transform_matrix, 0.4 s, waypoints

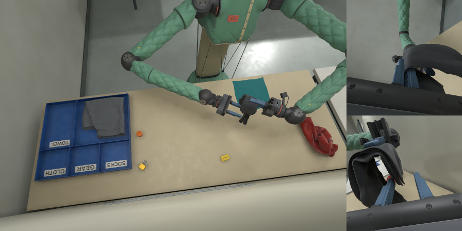R 743 -128 316, 54 84 -3, 84 -54 0, 43. L 719 -87 388, -54 -84 -7, 3 6 -100, 4. Base. Camera 1086 -522 1237, -37 3 -93, 13 99 -2
right matrix: 0.020 0.843 0.538 0.743 0.028 -0.538 0.842 -0.128 0.999 -0.002 -0.035 0.316; gripper: 0.043
left matrix: -0.840 0.034 -0.541 0.719 0.542 0.059 -0.838 -0.087 0.003 -0.998 -0.068 0.388; gripper: 0.004
base: 0.000 0.000 0.000

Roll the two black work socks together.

right matrix: 0.021 0.843 0.538 0.743 0.029 -0.538 0.842 -0.128 0.999 -0.002 -0.035 0.316
left matrix: -0.841 0.034 -0.539 0.708 0.540 0.059 -0.839 -0.113 0.003 -0.998 -0.068 0.389
